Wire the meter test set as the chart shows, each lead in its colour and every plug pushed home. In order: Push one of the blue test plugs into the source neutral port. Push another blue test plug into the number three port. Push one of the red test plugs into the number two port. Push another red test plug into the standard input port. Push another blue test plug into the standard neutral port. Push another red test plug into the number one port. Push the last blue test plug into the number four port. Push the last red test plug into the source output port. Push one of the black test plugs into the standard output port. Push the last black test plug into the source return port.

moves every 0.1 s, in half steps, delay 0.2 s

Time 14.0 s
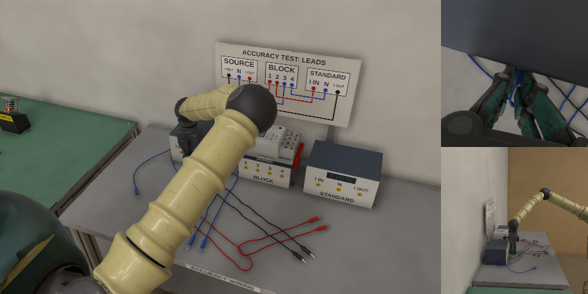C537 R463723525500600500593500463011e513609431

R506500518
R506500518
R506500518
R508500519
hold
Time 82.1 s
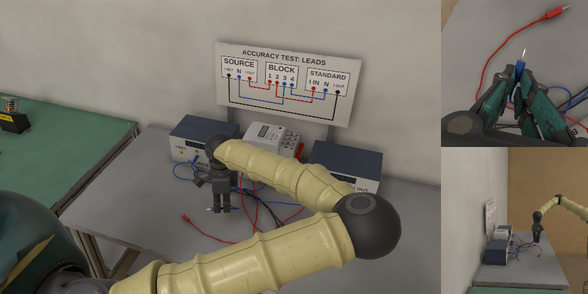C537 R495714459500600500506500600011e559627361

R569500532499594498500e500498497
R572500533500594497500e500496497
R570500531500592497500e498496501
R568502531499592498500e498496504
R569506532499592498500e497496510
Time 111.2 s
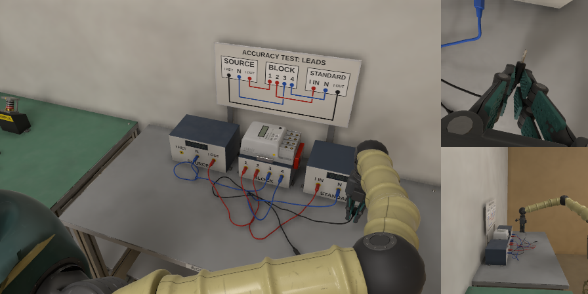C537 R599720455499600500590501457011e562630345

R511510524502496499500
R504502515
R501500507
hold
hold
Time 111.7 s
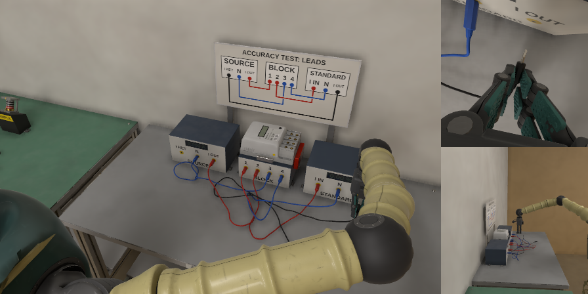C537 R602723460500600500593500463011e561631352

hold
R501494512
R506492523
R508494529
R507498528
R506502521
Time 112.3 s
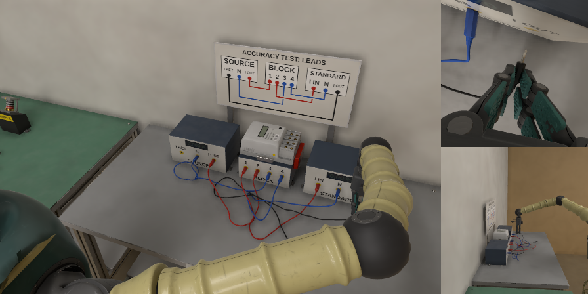C537 R603722464499600500593501463011e561630357

R504502515
R503502513
R503502510e500508510
R502502506500500497500
hold
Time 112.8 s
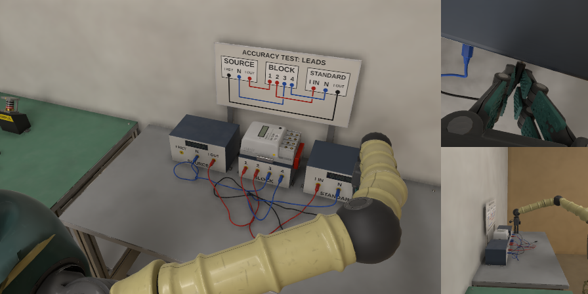C537 R605723469499600500593500463011e560631362

hold
R502500509
R504500515
R505500519
R506500518
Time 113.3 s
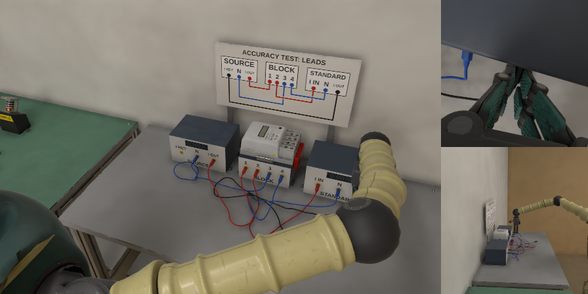C537 R606723470500600500593500463011e560631364

R506500518
R506500518
R504500512
hold
R503500508
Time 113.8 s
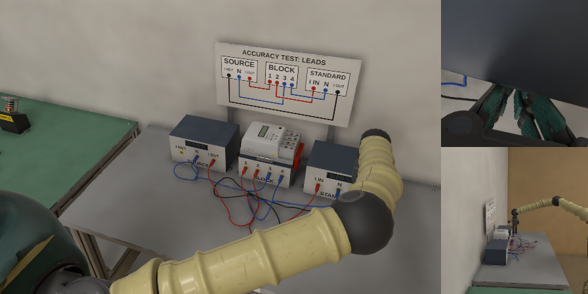C537 R606723472500600499593500463011e559631367

R501500504
R500500503
hold
hold
R498500501500500500500
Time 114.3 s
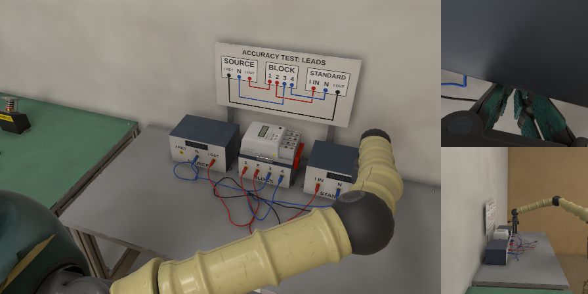C537 R606723472500600500593500463011e559631367

hold
hold
hold
R498498501
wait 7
R497498500500500500523
hold
hold
hold
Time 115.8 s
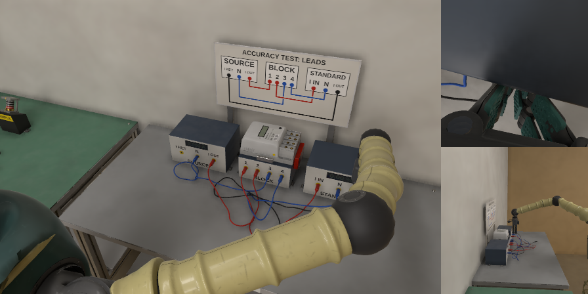C537 R606723472500600499593500463014e559631367

hold
hold
R500498500
R500494500
R497488500
R491478492502506499500
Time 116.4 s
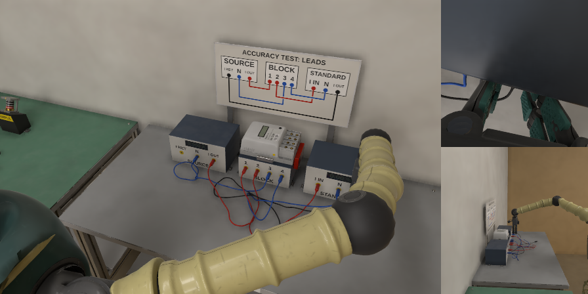C537 R607723472500600500593500463034e559631367

R482468484502514499500
R468460472500530500500
R453462463498548501500e501474446
R442472459498566501500e500476439
R434484458500578500500e499478440
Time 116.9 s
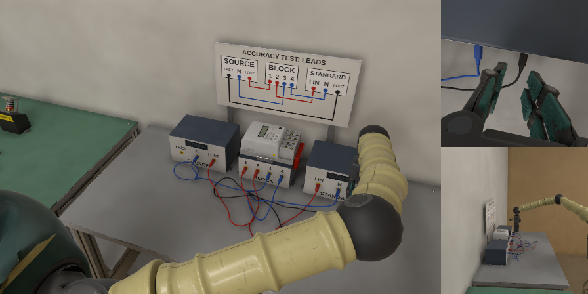C537 R602715467500600500585500448034e559627360

R428494457500582500500
R427498459498584501500
R427500459498584501500e494480454
R427502459498584501500e496488452
R427502456500584503500e494488454
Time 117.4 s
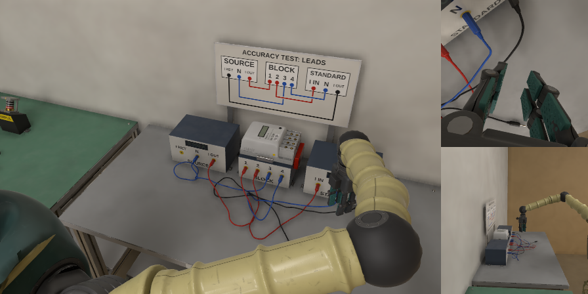C537 R583713456501600500527500404034e558620344

R427502456500584503500e494488457
R425504457498584501500
R427510459498584501500e485466474
R425518457498586501500e476448486
R432530459498576501500e479454496
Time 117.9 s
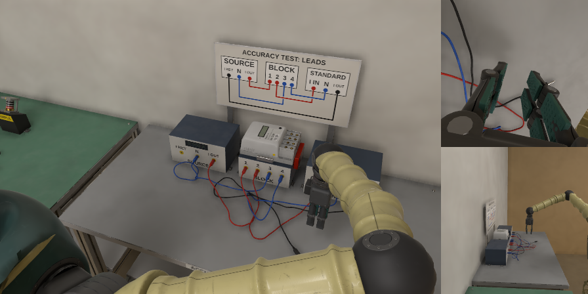C537 R562715442501600501443501418034e555613330

R443540466498564501500e488474501
R460546475498546501500e496492508
R475546484498528501500
R485536491500514503500
R493524498
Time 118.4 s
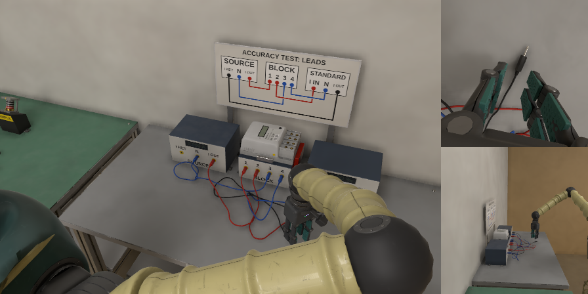C537 R549726434501600500409500458034e552607331

R499512498
hold
hold
R500506500499500498493
R503514500499502498500e505508503
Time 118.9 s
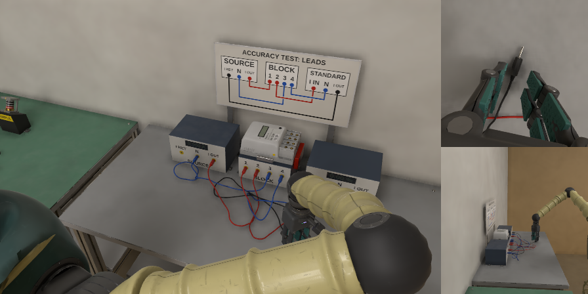C537 R548729434499600500408499460034e553608332

R503520500e507512502
R502520499
R500516500
R498510501
R498508501
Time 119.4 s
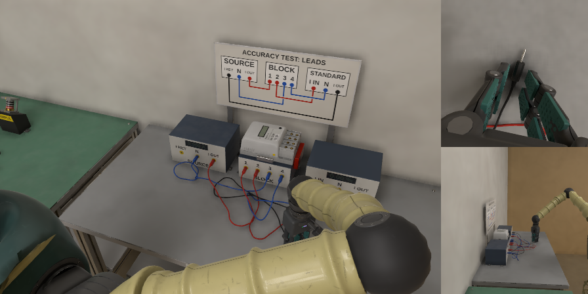C537 R549734434500600499408500461027e554609334

R500506500
hold
hold
R500502500500500500473
hold
hold
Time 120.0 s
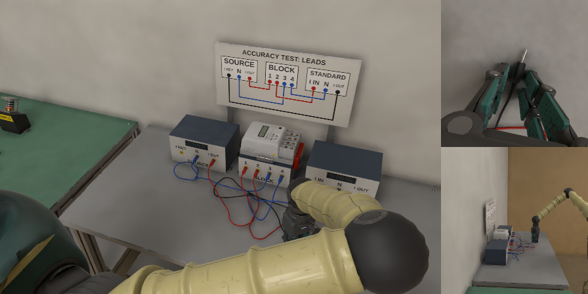C537 R549735434500600500408500461027e554610335

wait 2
R497500500
R497496500
R497490500
R498478501
R497466502500496500500e496492482
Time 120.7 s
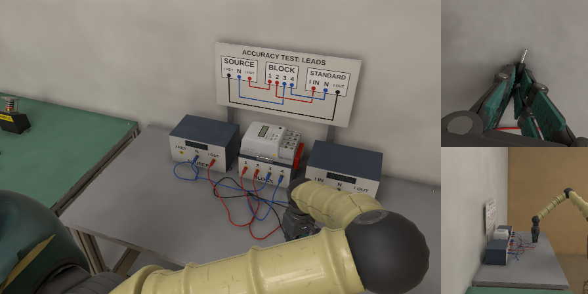C537 R549735434500600500408500461011e554609335

R489450506500488500500e494490482
R481436512500478500500e490482485
R467432526500466500500e488478501
R450438540500454500500e489476521
R433452550500446500500e491476543
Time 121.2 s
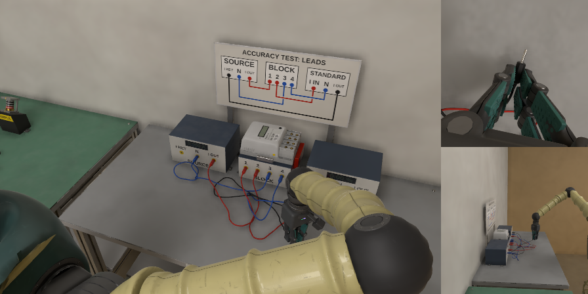C537 R547724435500600500412500452011e552606331

R420470560500444500500e491478566
R410484566500444500500e489480583
R403494571501446502500e485482594
R401498575501448502500e481484599
R401500575501448502500e478488601
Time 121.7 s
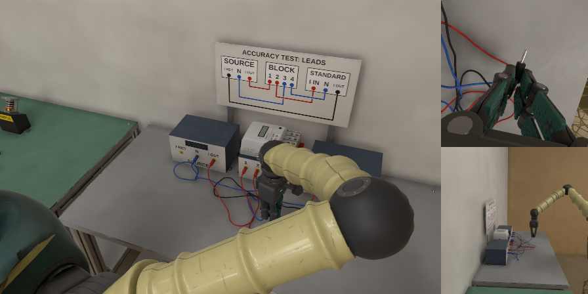C537 R526713451501600499450500414011e548598351

R400500574502448503500e474492599
R399500575502446503500e471496599
R399498575501446502500e467500600
R401498575501448502500e466504598
R401500575501448502500e463508595
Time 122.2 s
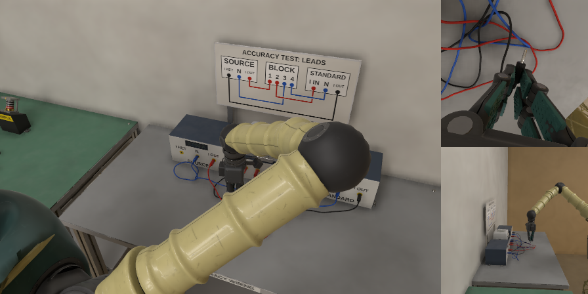C537 R498713472501600499498499400011e539595380

R401500575501448502500e459510596
R401500575501448502500e456514593
R403500577504448502500e454516590
R401502575504446502500e451522587
R403504574501444502500e450528585
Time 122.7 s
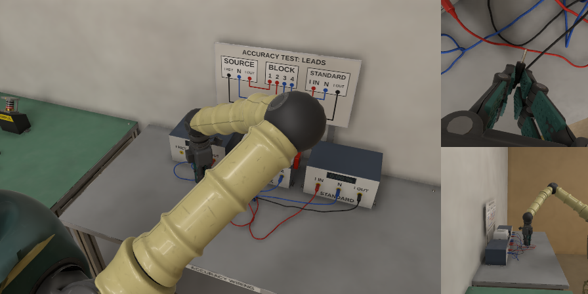C537 R471713492501600499547499412011e527598407

R411512571501444502500e452534581
R421522568501444502500e455538576
R440530563503450500500e464544567
R462536555503460500500
R483534546501474502500
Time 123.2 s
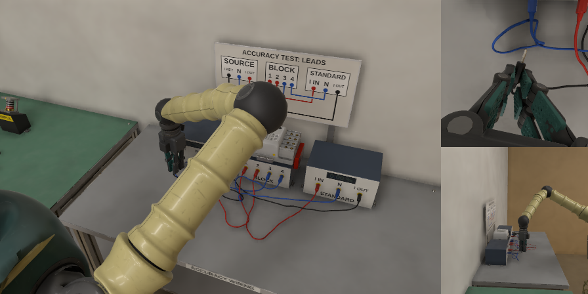C537 R448716510500600499582499443011e516605425

R500526538501486502500
R507514528
R505506516503500500500
R503502508
hold
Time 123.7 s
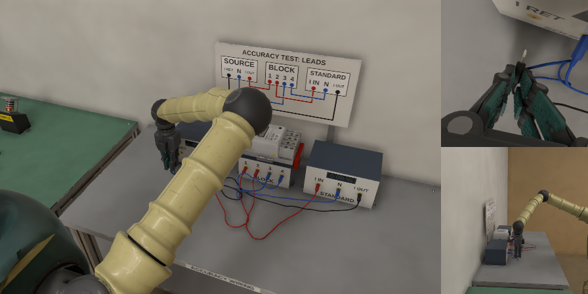C537 R444723522500600499593500463011e511614435

hold
hold
R500496513e498506504
R501494524e495512509
R505496526e495512509
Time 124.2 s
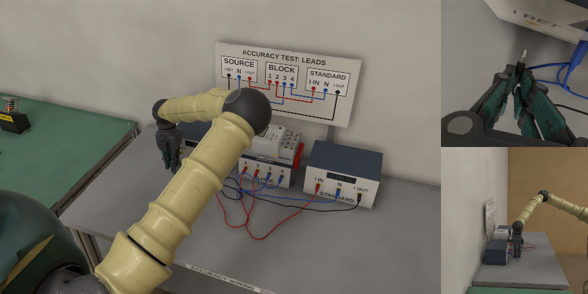C537 R444723523500600500593500463011e511614436

R509500524
R508502519
R505504516
R506506513
R506504511
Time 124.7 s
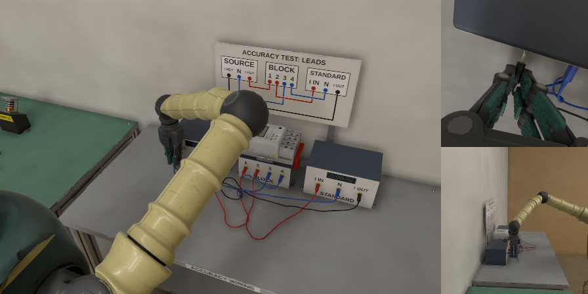C537 R446723529500600500593500463011e509617438

R502502506
hold
hold
hold
R502500506
R506500513
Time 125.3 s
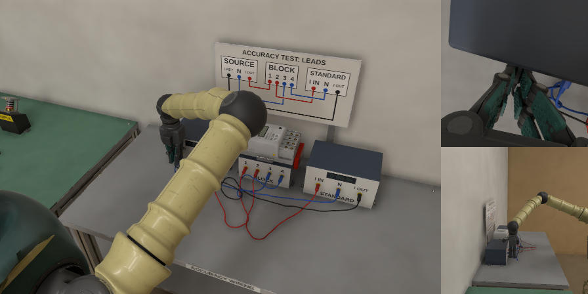C537 R447723531500600500593500463011e509618439

R506500518
R508500519
R506500518e499510506
R508500519
hold
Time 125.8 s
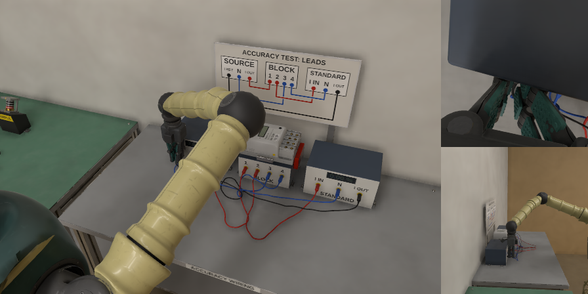C537 R448723533500600499593500463011e508619440

hold
R503500508
R501500504
hold
R501500504
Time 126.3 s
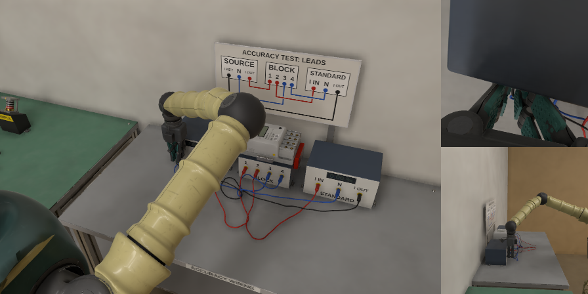C537 R448723534500600500593500463011e508620440

hold
hold
R500500500500500500500
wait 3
R500500500500500500523
hold
hold
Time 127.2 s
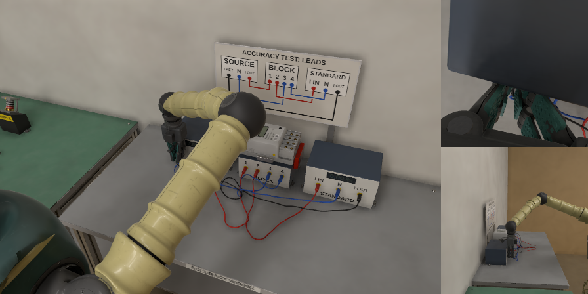C537 R448723534500600500593500463011e508620440

R498500501
hold
hold
R500498500
R500492500
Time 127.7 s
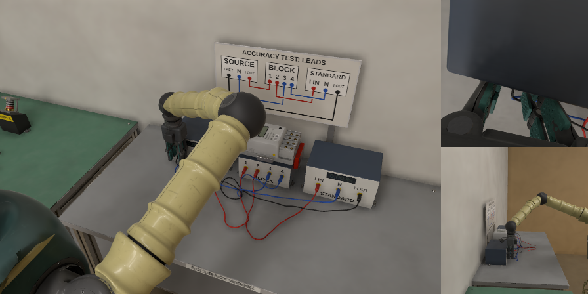C537 R448723534500600500593500463034e508620440

R498482497502500499500
R494468489
R491454479e508472481
R487440467e512464473
R482430455500500500540e511452466
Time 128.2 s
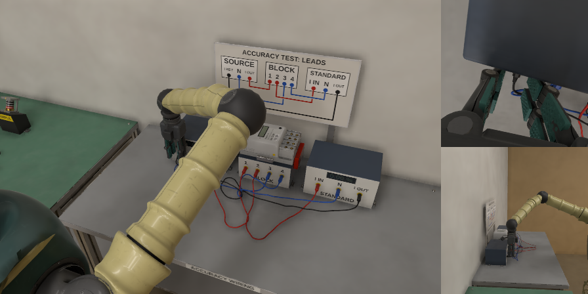C537 R447717532500600501593500463034e509615438

R477426442498500501540e511446459
R471426434498500501540e511446456
R470426430500500500540e511446453
R471430431498500501540e510450454
R476440440497500500526e507460461
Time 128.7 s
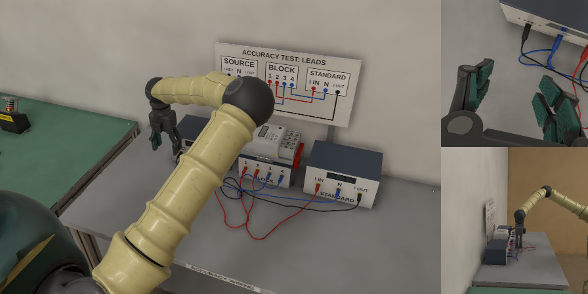C537 R441699518500600501593500463083e511603429

R481452454
R485468468
R492482481
hold
hold
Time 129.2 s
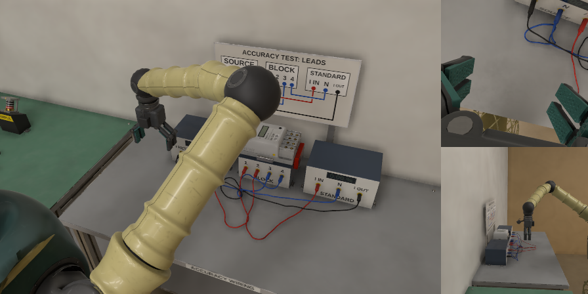C537 R436686505501600501593500463112e513592418

R500500500
hold
hold
hold
hold
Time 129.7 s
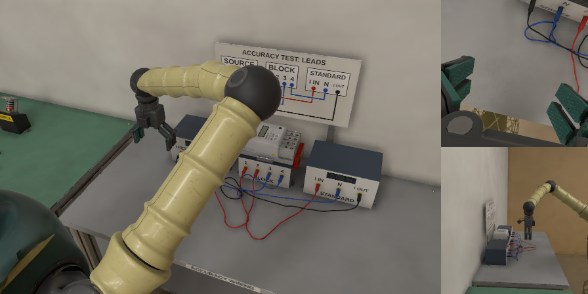C537 R436686504500600500593500463112e513592418

hold
hold
hold
hold
hold
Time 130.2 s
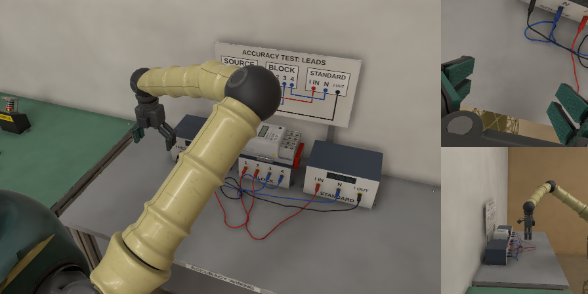C537 R436686504500600500593500463112e513592418

hold
hold
hold
hold
hold
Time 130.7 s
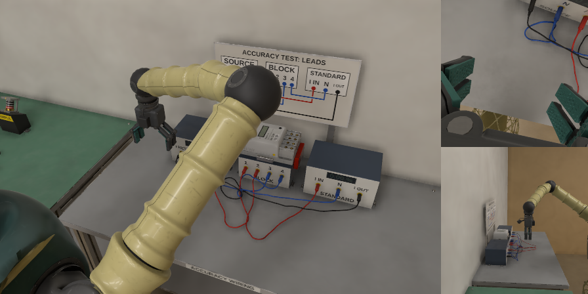C537 R436686504500600500593500463112e513592418

done
